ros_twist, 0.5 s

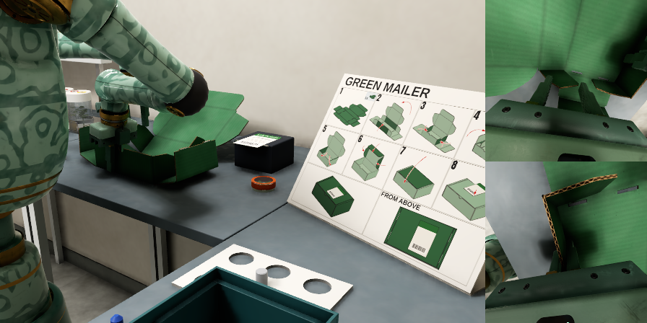R 351 46 16, 1 18 -98, 100 -5 0, 4. L 495 108 91, 4 0 -100, -100 3 -4, 52. Base. Camera -390 -905 392, 77 56 -30, 59 -81 -1

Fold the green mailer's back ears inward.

right_twist: {linear: {x: 0.000, y: 0.000, z: 0.000}, angular: {x: 0.00, y: 0.00, z: 0.00}}
right_gripper: {position: 0.007}
left_twist: {linear: {x: -0.092, y: 0.005, z: -0.019}, angular: {x: 0.00, y: 0.00, z: -0.01}}
left_gripper: {position: 0.037}
cmd_vel: {linear: {x: 0.000, y: 0.000}, angular: {z: 0.000}}
